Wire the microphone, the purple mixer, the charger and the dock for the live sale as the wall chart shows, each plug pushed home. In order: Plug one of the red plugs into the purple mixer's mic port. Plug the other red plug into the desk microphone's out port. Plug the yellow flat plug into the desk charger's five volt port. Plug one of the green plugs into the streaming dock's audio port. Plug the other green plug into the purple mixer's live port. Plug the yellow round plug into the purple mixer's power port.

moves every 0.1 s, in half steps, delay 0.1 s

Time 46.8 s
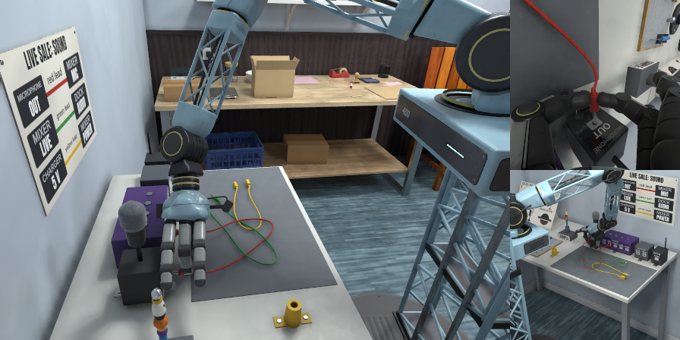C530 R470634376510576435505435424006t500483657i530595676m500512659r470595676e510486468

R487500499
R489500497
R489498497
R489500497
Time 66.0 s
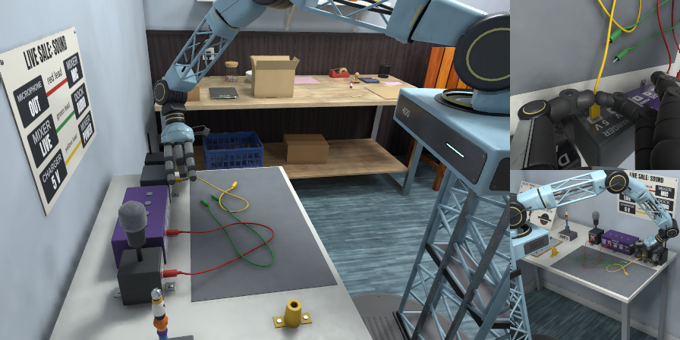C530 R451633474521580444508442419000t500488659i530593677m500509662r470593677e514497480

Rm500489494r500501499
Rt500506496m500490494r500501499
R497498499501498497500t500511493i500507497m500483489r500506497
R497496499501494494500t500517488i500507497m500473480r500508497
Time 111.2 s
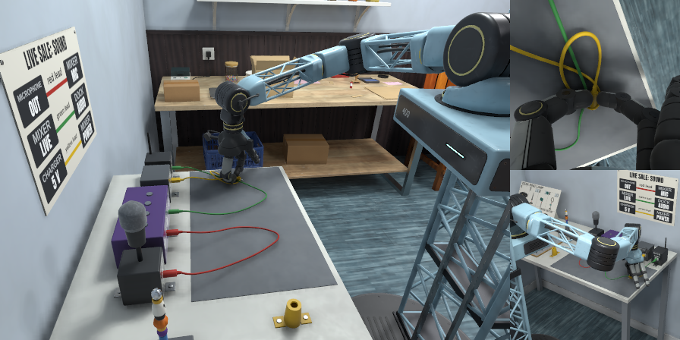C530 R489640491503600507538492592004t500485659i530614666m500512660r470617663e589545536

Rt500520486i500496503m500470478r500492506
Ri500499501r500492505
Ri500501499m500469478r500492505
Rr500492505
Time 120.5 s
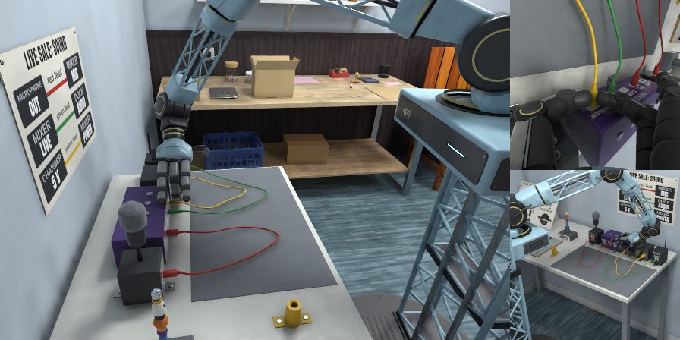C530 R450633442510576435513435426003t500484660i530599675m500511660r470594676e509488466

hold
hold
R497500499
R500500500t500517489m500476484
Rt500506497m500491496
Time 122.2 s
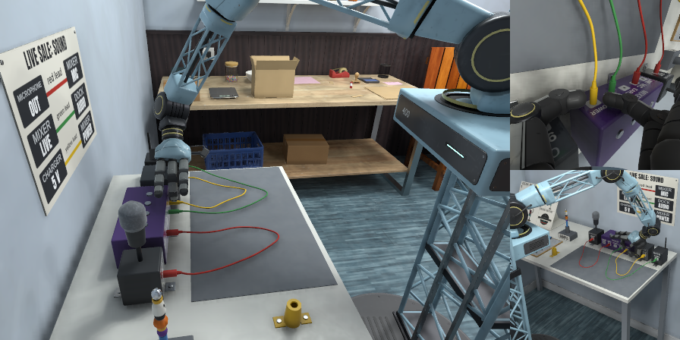C530 R450633442510576436513435425022t500476658i530622659m500521660r470619662e509487466

hold
Rr500502498
hold
hold
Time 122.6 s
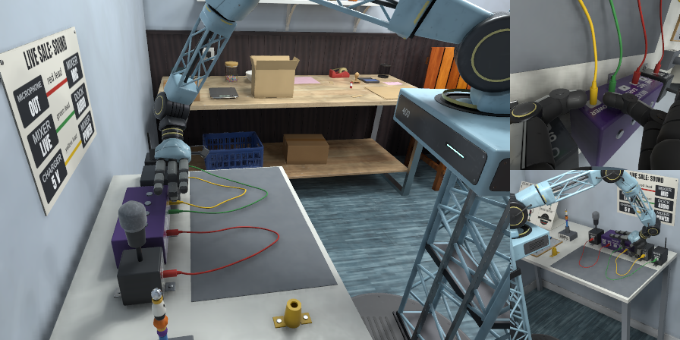C530 R450633442510576436513435425021t500477658i530625657m500521660r470624658e509487466

R507488512
R515474524t500498500m500502500
R522458531506502506500t500495500m500505500
R529450527512504511500t500491500m500508500
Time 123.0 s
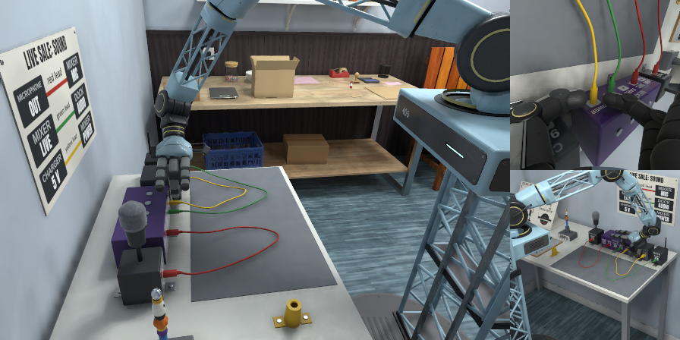C530 R451629445510576436513435425023t500476658i530625657m500522660r470624657e512482468

R536442520521506518500m500508500e555392508
R542440518527508521500e574382520
R549440519528508522500t500501500m500499500e588382528
R562442513532510525500t500498500m500501500e599386530
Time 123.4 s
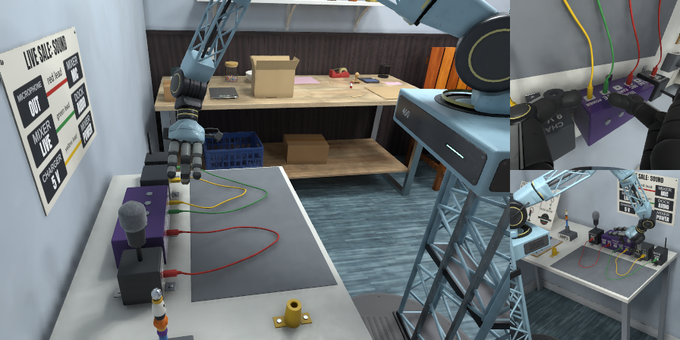C530 R457620449499584446517447417038t500469658i530625657m500530660r470625657e521466470

R575448507533510527500t500495500m500504500
R582454503533510527500t500491505m500509505e600404517
R582462503532508525500t500489510m500510509e595426523
R565472502526508519500t500492509e576450523
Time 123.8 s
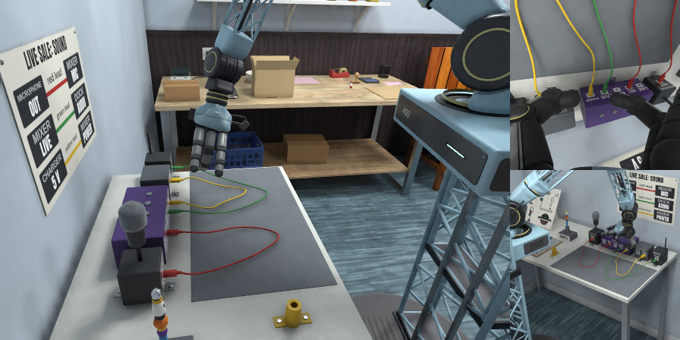C530 R473608452477592469518473405048t500464660i530625657m500535663r470625657e546441476

R546480502519506512500e550468516
R522490498509502506500e525484506
R506496499504500502500t500499501e507494500
R501500502t500500499
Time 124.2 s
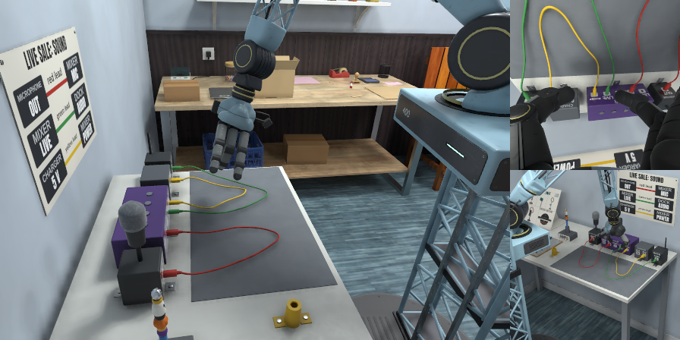C530 R481605452468593481517486403060t500457668i530625657m500540669r470625657e553436478

hold
hold
hold
hold
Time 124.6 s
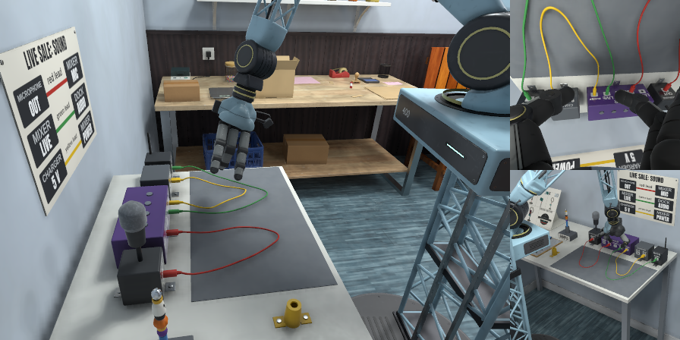C530 R481605452468593481517486402060t500457667i530625657m500540669r470625657e552436478

hold
hold
hold
hold
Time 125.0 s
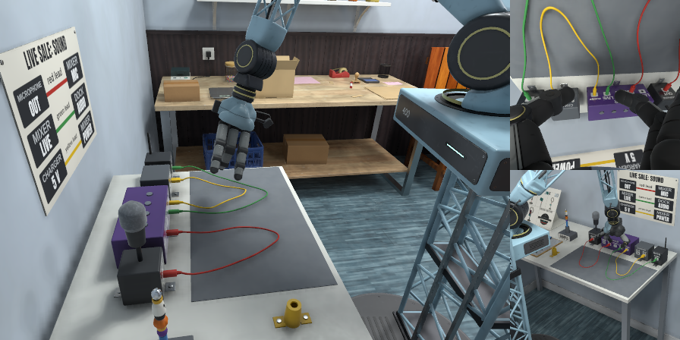C530 R481605452468593481517486402060t500457667i530625657m500540669r470625657e552436478

hold
hold
hold
hold
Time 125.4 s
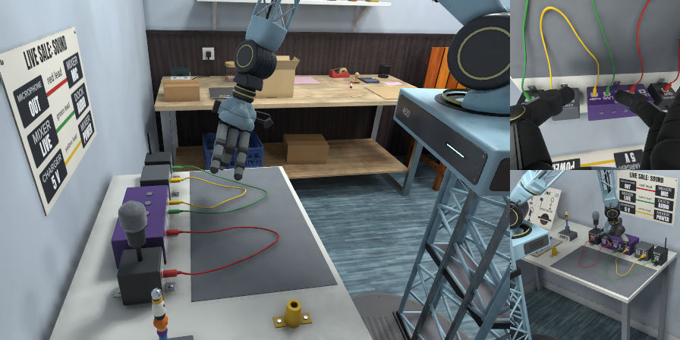C530 R481605452468593481517486402060t500457667i530625657m500540669r470625657e552436478

done
